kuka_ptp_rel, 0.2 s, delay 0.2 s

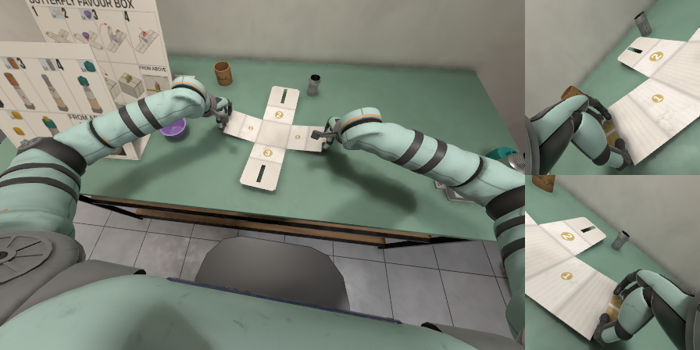R joints 58 49 -57 114 59 -94 111, 522 -115 21, 1 15 -99, 99 -10 0, 24, tips 14 15 91, 14 64 92, 5 38 52. L joints 51 58 -46 107 63 -77 75, 555 207 21, -1 -6 -100, -99 10 0, 24, tips 14 -15 91, 14 -64 92, 5 -38 54. Torso joints 198. Base. Camera 156 12 495, 41 9 -91, 15 -99 -3

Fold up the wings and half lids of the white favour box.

R: GRIP(25.0)
R: SET_thumb({thumb_x -0.1, thumb_y -3.1, thumb_z 0.5})
R: SET_index({index_x -0.1, index_y 3.0, index_z 0.5})
R: SET_middle({middle_x 0.0, middle_y 0.0, middle_z -1.3})
L: GRIP(24.8)
L: SET_thumb({thumb_x 0.0, thumb_y 3.0, thumb_z 0.5})
L: SET_index({index_x -0.3, index_y -3.5, index_z 0.5})
